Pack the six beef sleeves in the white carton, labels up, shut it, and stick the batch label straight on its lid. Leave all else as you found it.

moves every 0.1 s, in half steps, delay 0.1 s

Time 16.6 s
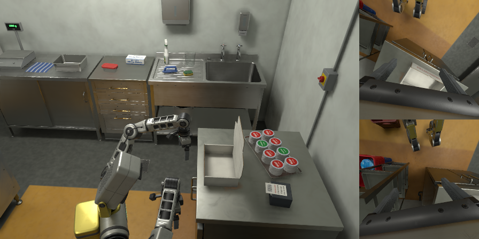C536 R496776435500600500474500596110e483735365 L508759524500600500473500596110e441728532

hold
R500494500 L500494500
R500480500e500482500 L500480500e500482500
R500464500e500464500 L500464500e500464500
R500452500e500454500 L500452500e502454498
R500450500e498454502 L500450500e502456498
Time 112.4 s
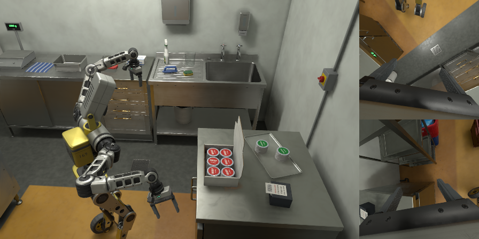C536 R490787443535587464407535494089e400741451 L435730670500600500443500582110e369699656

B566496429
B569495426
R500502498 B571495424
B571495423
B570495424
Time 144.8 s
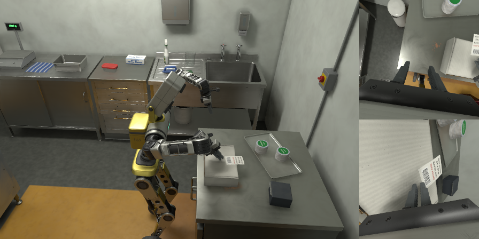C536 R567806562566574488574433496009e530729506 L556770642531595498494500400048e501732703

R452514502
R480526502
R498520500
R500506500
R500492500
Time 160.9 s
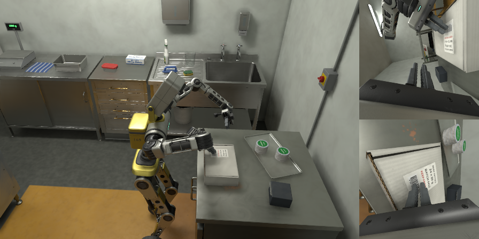C536 R559807578567574498574433498008e534731516 L580777604486506401543590499010e529741685

R566492498
R554518497
R524532499 L500502500
R502526502
hold
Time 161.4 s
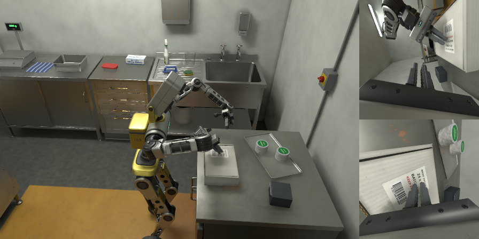C536 R570808577567574498574433498008e535734515 L580777604486506401543590499010e529740685

R498510500
R498506500
R500490500
R506474501e491478495
R534474500
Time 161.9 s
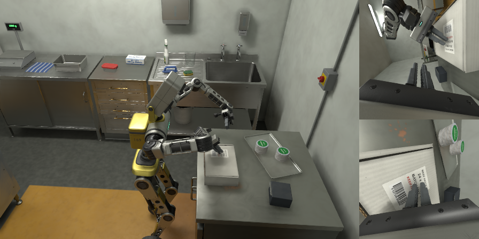C536 R570806577567574498574433498008e534732515 L580777604486506401543590499010e529741685

R558490499
R548518498
R522534499
R504526500
R500510500
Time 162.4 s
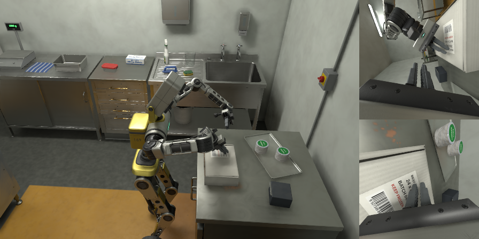C536 R579808577568574498574432498008e535735515 L580777604486506401543590499010e529740685

hold
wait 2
R498490500
R494468499
R487442496
R483434490e477456481
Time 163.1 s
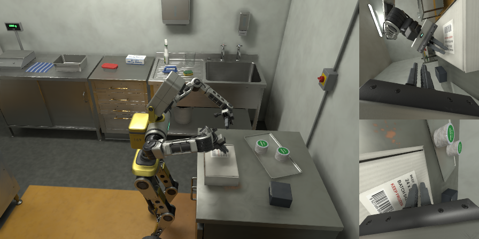C536 R579804577567574498574433498008e533731513 L580777604486506401543590499010e529741685

R487456492
hold
hold
hold
R485484494500500500540 L500500500500498500540
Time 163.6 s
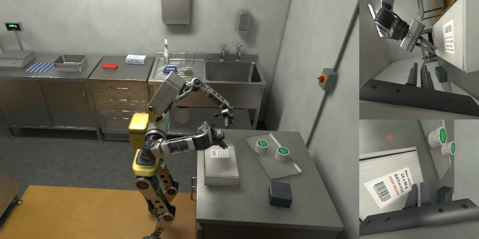C536 R576796576567574498574433498008e531727511 L580777604486506401543590499010e529741685

R468464484500500500540 L500500500500498500540
R455448477500500500540 L500500500500500500535
R448444474500500500516
R446440472
R448442474
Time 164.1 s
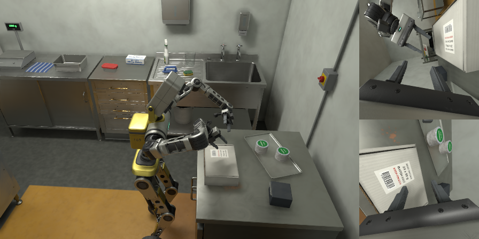C536 R566785571567574498574433498060e524719503 L580777604486506401543590499059e529741685

R455450477
R466462482e472474481
R481480490
hold
hold
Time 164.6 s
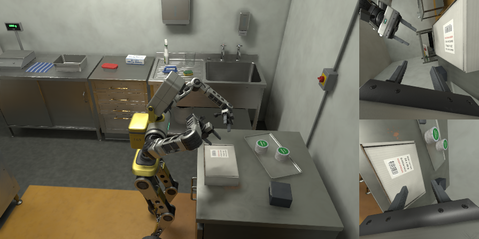C536 R557775566567574498574433498060e518714498 L580777604486506401543590499059e529740685

L500500500
hold
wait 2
L498498500
hold
hold
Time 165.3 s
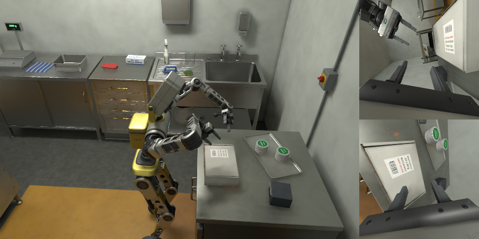C536 R557775566567574498574433498060e518714498 L580777604486506401543590499059e529740685

hold
hold
hold
hold
hold
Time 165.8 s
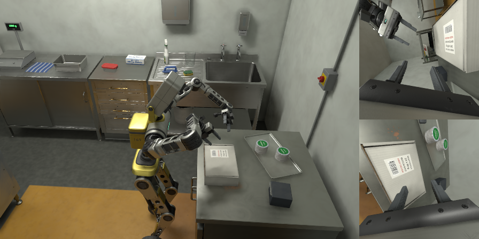C536 R557775566567574498574433498060e518714498 L580777604486506401543590499059e529740685

hold
hold
hold
hold
hold
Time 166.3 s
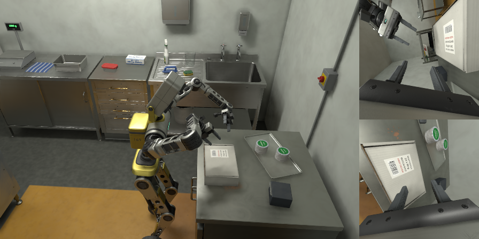C536 R557775566567574498574433498060e518714498 L580777604486506401543590499059e529740685

done
